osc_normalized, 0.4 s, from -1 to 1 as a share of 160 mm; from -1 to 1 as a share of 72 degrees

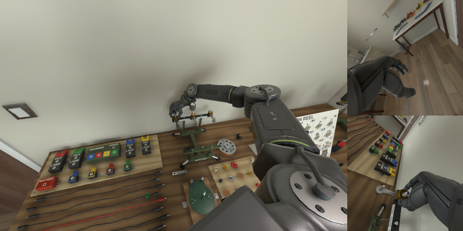R 590 -326 1017, 0 0 -100, 61 79 -1, 11, tips 11 23 104, 13 56 105, 6 37 57, -8 33 52, -17 33 46. L 469 685 1109, -1 0 -100, 8 -100 0, 44, tips 12 -11 105, 20 -67 105, 6 -68 105, -8 -34 55, -18 -33 50. Base. Head -30 43. Camera 126 -41 1542, 63 -37 -68, -51 -86 0

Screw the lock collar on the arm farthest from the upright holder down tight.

[0.002, -0.004, 0.001, 0.000, 0.001, -0.160, 1.00, 0.000, 0.000, 0.000, 0.000, 0.000, 0.000, 0.000, 0.000, -0.010, 0.001, -0.001, -0.009, -0.002, 0.000, -0.006, 0.000, 0.000, 0.000, 0.000, 0.000, 0.000, -0.10, 0.000, 0.000, 0.000, 0.000, 0.000, 0.000, 0.000, 0.000, 0.000, 0.000, 0.000, 0.000, 0.000, 0.000, 0.000, 0.000, 0.000, 0.000, 0.000, 0.000]
